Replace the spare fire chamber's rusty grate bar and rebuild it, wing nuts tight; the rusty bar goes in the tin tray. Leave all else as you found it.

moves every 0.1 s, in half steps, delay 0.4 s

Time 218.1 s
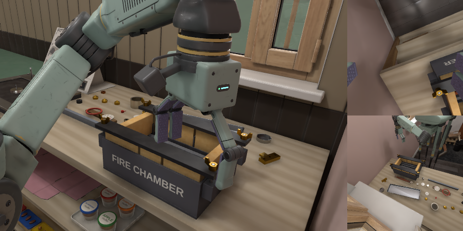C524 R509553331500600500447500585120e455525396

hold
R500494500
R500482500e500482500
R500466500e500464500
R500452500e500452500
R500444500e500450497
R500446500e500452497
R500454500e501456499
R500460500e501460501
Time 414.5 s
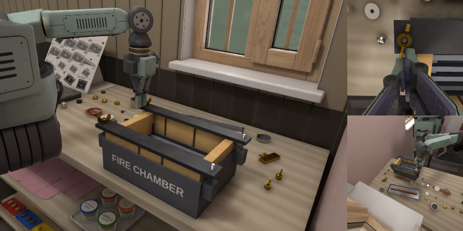C524 R476577447501600500582500443000e392527417

R538500544
R542500534
R547500506
R549500474
R532500451
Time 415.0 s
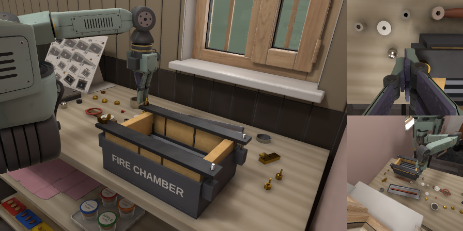C524 R478577459500600500582500443000e397528420

R515500437
R490500441
R473500450
R455500463
R445500473
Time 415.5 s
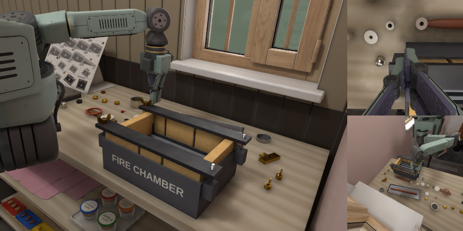C524 R488578456500600500582500443000e405527423

R461500486
R484502496
hold
hold
R500484500
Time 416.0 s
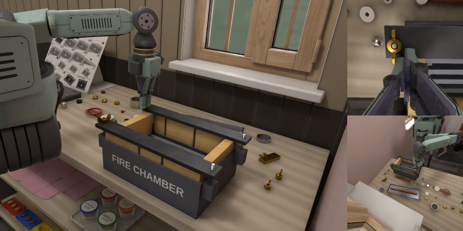C524 R479577445500600501582500443000e395527418

R500464500
R500434500
R506416497500500500532
R525420491
R549442483
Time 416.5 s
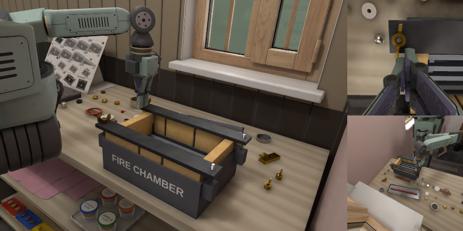C524 R479576445500600500582500443000e393527417

R577478474
R598508466e576492533
R612526460500502500500
R615532460
R615532457
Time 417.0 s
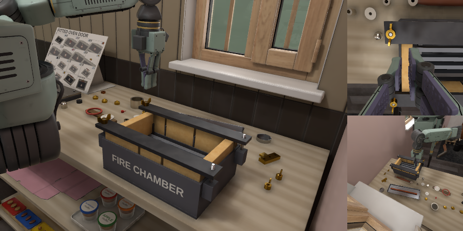C524 R485558443500600500582500443013e399518417

R618532457e605508525
R618532457e611532528
R615532460e611538522
R615532460
R616532458
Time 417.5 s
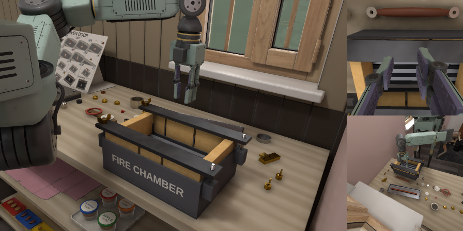C524 R514565433499600500582500442032e422516425

R618532457
R616534458
R612544460
R606556463
R602564464
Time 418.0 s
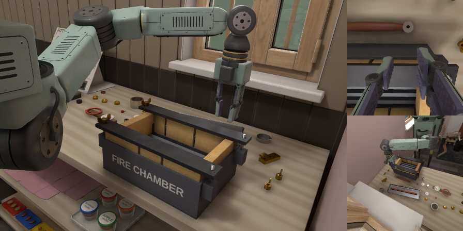C524 R544573422499600500582500442032e451522428

R601570466
R585572471
R560568480
R534558491
R511544500
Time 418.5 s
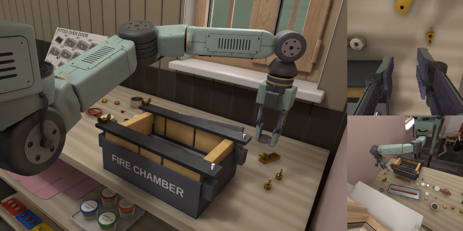C524 R571586412499600500582500442032e479528422

R501526501
hold
hold
hold
R499518504500504500500
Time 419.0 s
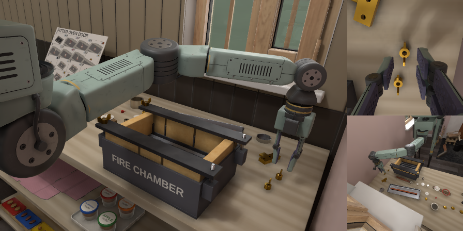C524 R582601408500600500582500442032e493537416

R499538504
R499550504500504500500
R500544500
R500528500
R500510500
hold
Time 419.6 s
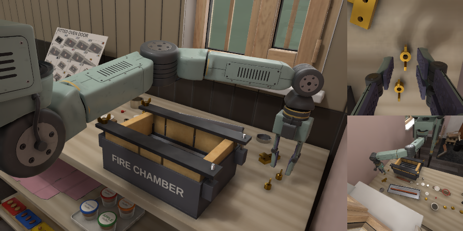C524 R582605409500600500580500441032e492539417

R500498500500500500468
hold
hold
hold
hold
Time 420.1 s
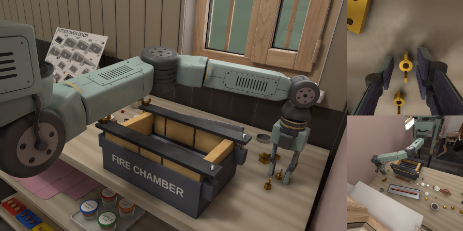C524 R582611409500600500580500440032e492542417

hold
hold
hold
hold
hold
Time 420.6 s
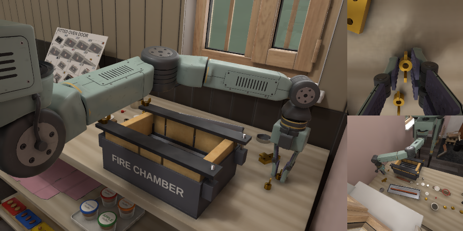C524 R582611409500600500580500440016e493542417

R500484500
R500462500
R500426500
R496404499
R479394496
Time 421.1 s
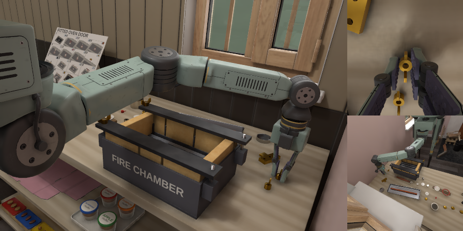C524 R582611409500600500580500440016e493542417

R457404493500498500500
R436404489
R422402484499498501500
R417404483
R416410481e431456515
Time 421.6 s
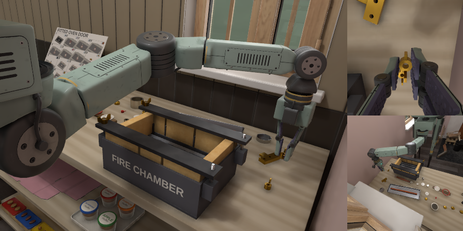C524 R580590408500600500580500440016e491533417

R415442483499498501500
R419478484
R435508488
R459518491
R480518495
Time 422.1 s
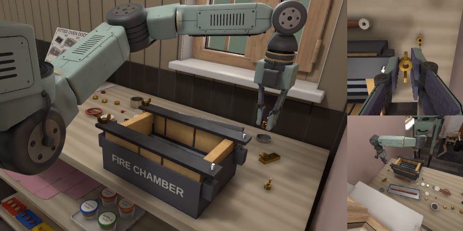C524 R560566404501600500581499441016e474519421

R493508499
hold
hold
R506506508
R512514514501500501500
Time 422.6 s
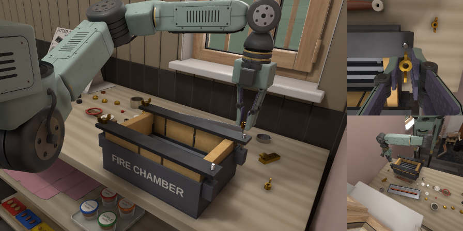C524 R548568402501600500581499441016e461518425

R513524515
R509528511
R504526507
R503524503
R500520500
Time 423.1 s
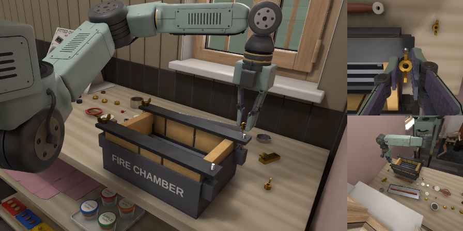C524 R549570404500600500581500442016e462519425

R500514500
R500508500
hold
R500502500
hold
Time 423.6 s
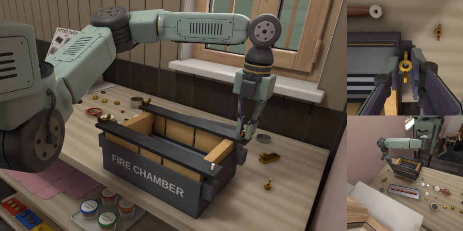C524 R550576405500600500581500441016e463521426

R500502500500500500510
hold
hold
hold
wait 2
R499484499
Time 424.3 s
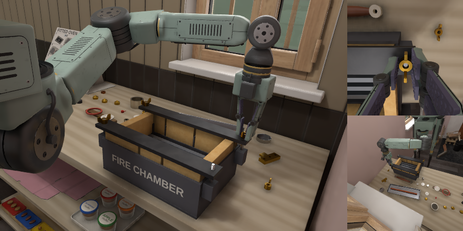C524 R550576405500600500581500442020e463522426

R500470497
R504466496
R508478494500500500474
R524490492
R537502490
R535514492
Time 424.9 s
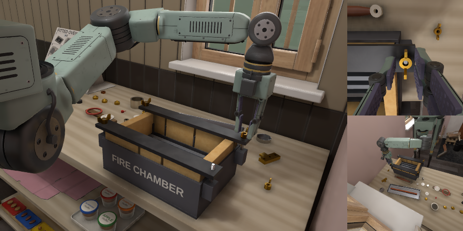C524 R550574405500600500581500442026e463521426

R521524498
R506526503
R497522500
R484514485
R471506470
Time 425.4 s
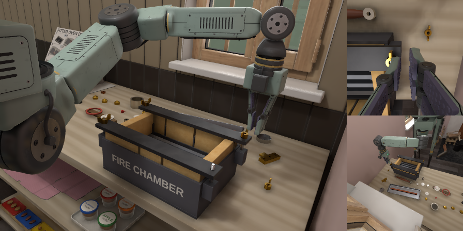C524 R556572403500600500581500441007e469520423

R454500467
R444500478
R442500503
R448500526
R476500543
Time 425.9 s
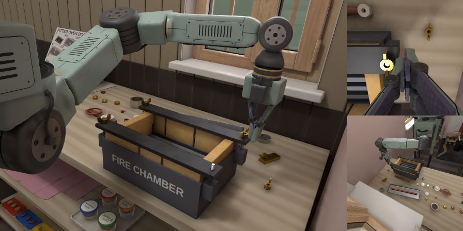C524 R554577400500600500581500441000e467521424

R500502550
R510502537
hold
hold
hold
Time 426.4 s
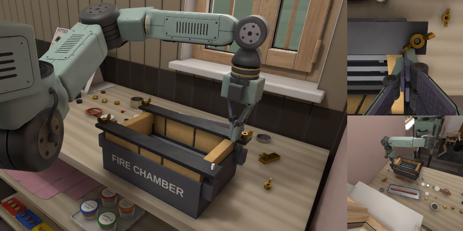C524 R542576401500600500581500441000e456520427

hold
hold
R513500518
R528500535
R539500543
R543500533
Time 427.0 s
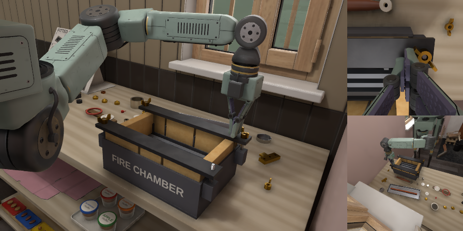C524 R544577406500600500581500442000e456521427

R547500506
R547502476
R535502448
R525502430
R506502421e508500497
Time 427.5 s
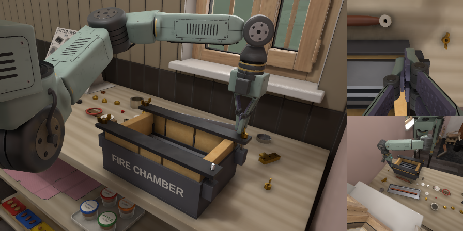C524 R550577413500600500581500442000e461523427

R490502408
R501498496500500500510 B500500500
R505498515500500503505
R504498528
hold
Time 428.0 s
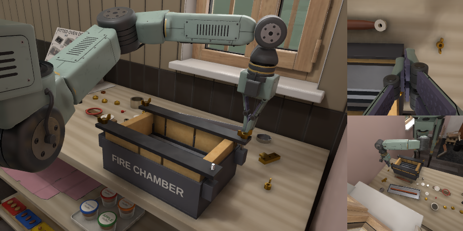C524 R554576411499600504582504443000e467521425

hold
R500484497497500497500
R500468500494502497500
R499454499491508497500
R497448494493520499532
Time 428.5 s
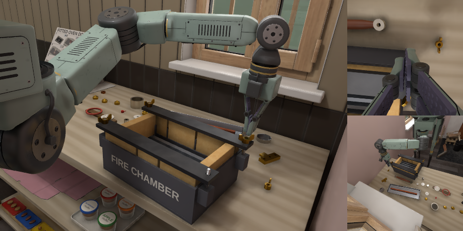C524 R554576410498600505582504442000e467521425

R494454483496540499500
R491462472499558499500
R483480459500568500500
R482500455500568500500
R483520462499564501500
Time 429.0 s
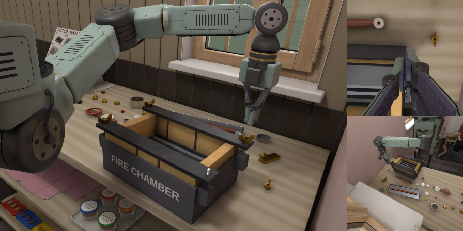C524 R554568410500600500578500438001e466520425

R488532472499558501500
R492534485500542500500
R497528494500522500500
R499516499500508500500
hold
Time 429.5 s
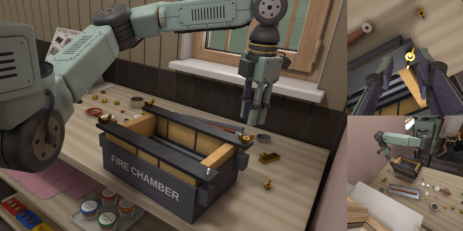C524 R550564401501600499534499406032e465521425

hold
hold
R503512500500502500500
R504522501501502501500
R503530500
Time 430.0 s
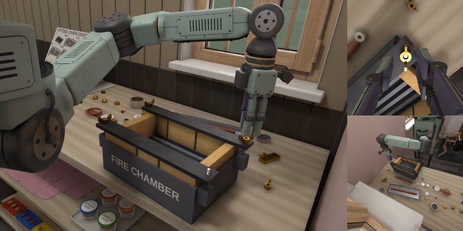C524 R549570399500600499514499401032e465525427

R501526499
R500518500
hold
hold
R500500500500500500468
hold
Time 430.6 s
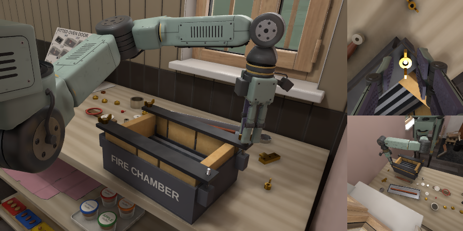C524 R550575399500600500513500401032e465527427

hold
hold
hold
hold
hold
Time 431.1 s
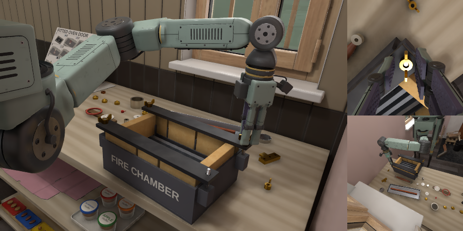C524 R550576399500600500513500401025e465527428

hold
hold
hold
R500500500500470500500
R500500500500440500500
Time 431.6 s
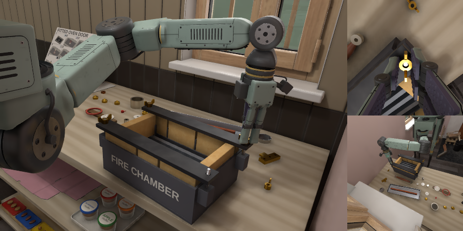C524 R550576399500600500513500401016e465527428

R500500500500420500500
R501500501500420500500e496484496
R501500501500418500500
R501500501501416499500
R501500501501416499500
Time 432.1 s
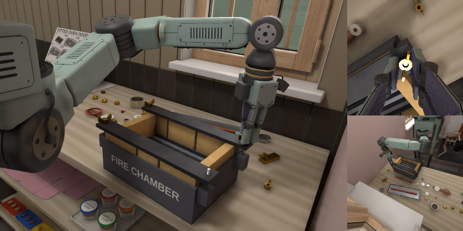C524 R550576399500600500538500408016e465526427

R501500501501418499500e499496499
R501500501501420499500e502510504
R501500501500426500500
R501500501500452500500
R501500501501478499500
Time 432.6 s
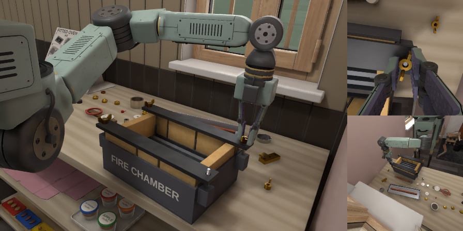C524 R550576399500600500589500454015e464521426

hold
hold
R501500501501502499512
hold
hold
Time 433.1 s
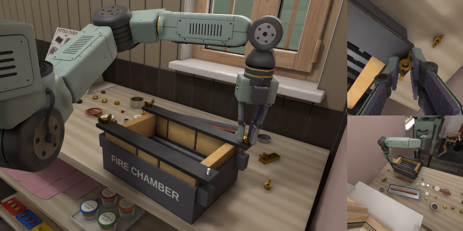C524 R550576398500600500600500496015e464521426

R500500500500500500500
hold
hold
hold
hold
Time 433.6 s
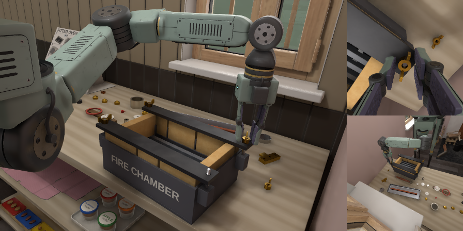C524 R550576399500600500600500495028e464521426

R500482500
R500460500
R499430501500502500500
R496410504500506500505
R478416518500512500500
R456440535500520500500
R427474560500526500500e428512521
